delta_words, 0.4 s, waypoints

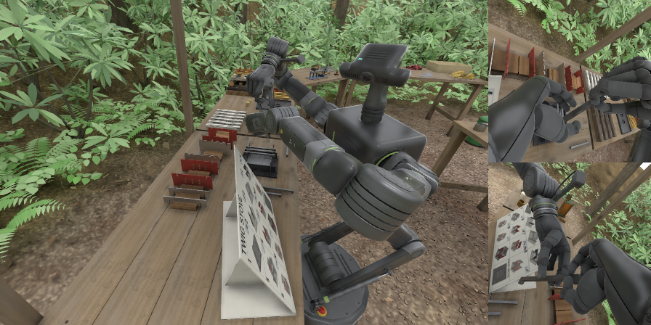R 62 272 769, -13 96 -23, -48 -26 -84, 0, tips 18 36 107, 19 55 108, 7 45 63, -10 43 56, -22 41 51. L 76 309 750, 33 24 91, 89 -39 -22, 24, tips 15 -28 124, 24 -66 125, 6 -66 125, -10 -40 66, -21 -39 59. Base. Camera 644, 2 56 83, 100 -4 0

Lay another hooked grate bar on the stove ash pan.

R right 0t501508496i502493496r500500500l500500500 L right 0 tipaway 0 close 13t500493500i500507500m500507500r500500500l500500500
